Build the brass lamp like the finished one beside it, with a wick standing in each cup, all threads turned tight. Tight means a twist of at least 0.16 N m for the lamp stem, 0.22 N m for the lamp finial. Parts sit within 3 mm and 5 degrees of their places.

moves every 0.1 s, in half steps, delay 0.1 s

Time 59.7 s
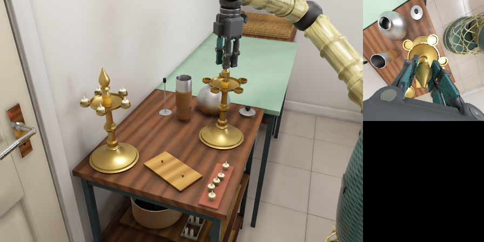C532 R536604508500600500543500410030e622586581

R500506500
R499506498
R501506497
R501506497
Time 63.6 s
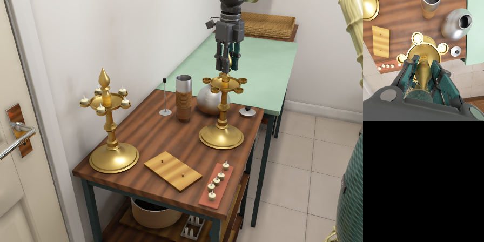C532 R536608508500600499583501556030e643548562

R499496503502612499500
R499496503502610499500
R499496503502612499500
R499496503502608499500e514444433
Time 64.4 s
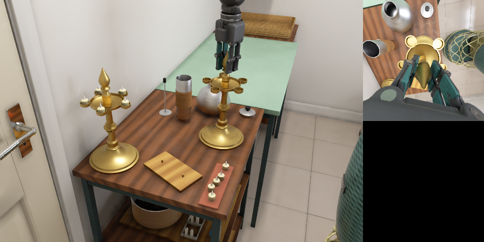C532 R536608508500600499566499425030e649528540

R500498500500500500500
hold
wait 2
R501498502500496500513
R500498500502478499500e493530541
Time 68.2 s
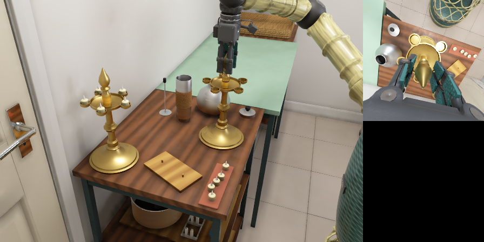C532 R536608508500600500465500406043e624585581

R501496497500576500500
R501500497500596500500
R500502500502604499500
R500500500503606501500
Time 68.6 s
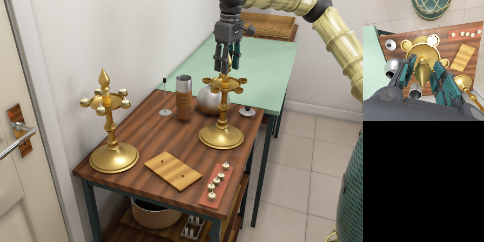C532 R536608508500600500422500437043e628577579

R499498498501606502500
R499498498501604502500
R499498498501606502500
R499498498501606502500e515474486
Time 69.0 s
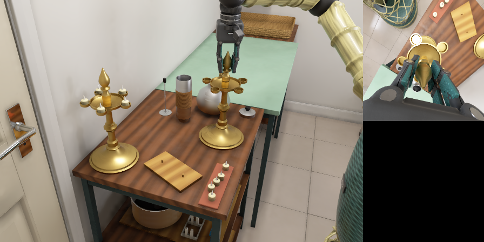C532 R536608508500600500401500512030e632570576

R497498499501606502500
R497498499503608501500
R497498499503606501500
R497498499503598501500
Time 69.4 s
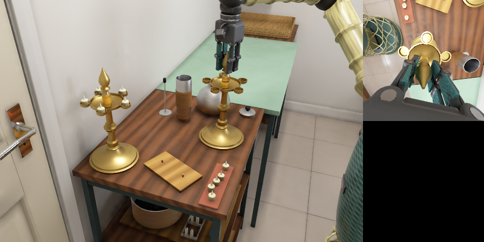C532 R536608508501600500440501580030e636564572

R498498501503596501500e510480488
R498498501503602501500
R498498501503608501500
R498498501503610501500e515460472
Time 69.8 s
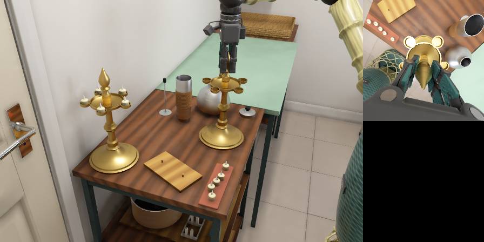C532 R536608508500600499510501599030e639558569

R498498501503612501500
R498498501503610501500
R498498501502610499500
R499498503502610499500
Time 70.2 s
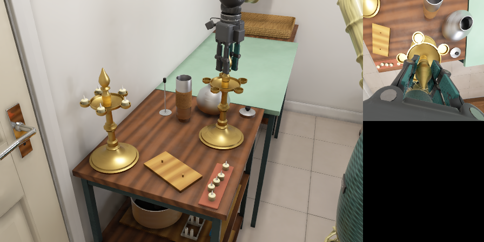C532 R536608508500600499581501559030e643549562

R499498503502610499500e516450452
R499498503502612499500
R499498503502610499500
R499498503504602498500
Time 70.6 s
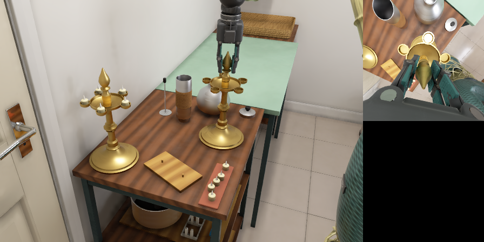C532 R536608508500600499598500480030e647538552

R499496503502584499500e509458446
R499496503502546499500
hold
hold
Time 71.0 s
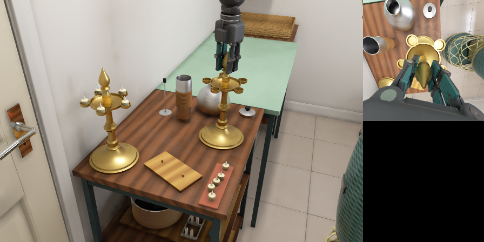C532 R536608508500600500570499429030e649529542

R500500500500500500500
hold
hold
hold
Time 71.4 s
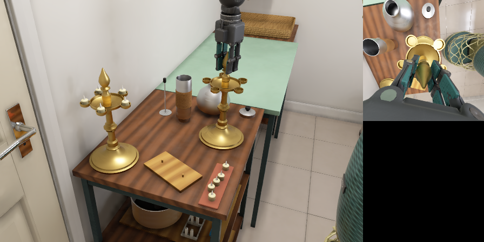C532 R536608508500600500569500428030e649529541

hold
R500500500500500500500
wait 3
R500498500500474500513e493532544
R500498500500448500500e482568585
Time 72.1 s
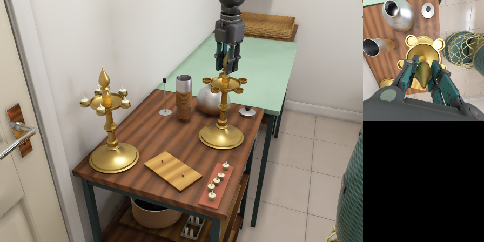C532 R536608508500600500569500427030e649529541

R501498502500428500500e477578589
R500500500500414500500
R500500496499402498500
R500500496499396498500
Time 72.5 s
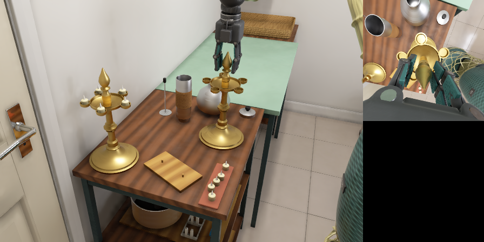C532 R536608508500600500595500470043e645543557

R498502501497392499500e479552544
R500502500497390499500
R499500498500390500500
R501500497500390500500
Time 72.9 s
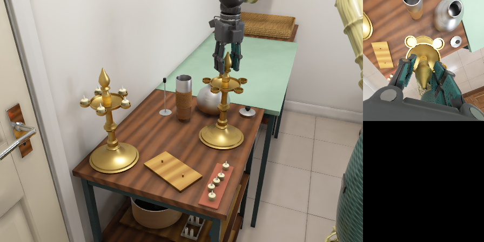C532 R536608508500600500588500548043e641553566

R501500497499394498500
R500500500499402498500e487526515
R499500498499404498500
R500500496498400501500
